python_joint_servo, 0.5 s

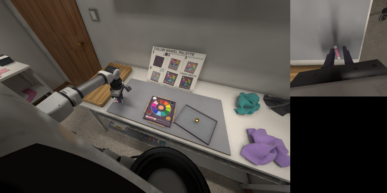R joints -104 98 96 105 83 82 71, 547 389 834, 0 0 -100, -95 -32 0, 26. Torso joints 572. Base. Camera 239 36 1361, 59 30 -75, 46 -89 0
arm.servo_j([-1.812, 1.719, 1.674, 1.830, 1.452, 1.431, 1.243])
arm.gripper.move(0.026)
torso.move(0.572)
base.move(0.000, 0.000, 0.000)

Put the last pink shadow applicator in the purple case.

arm.servo_j([-1.790, 1.691, 1.706, 1.717, 1.474, 1.416, 1.302])
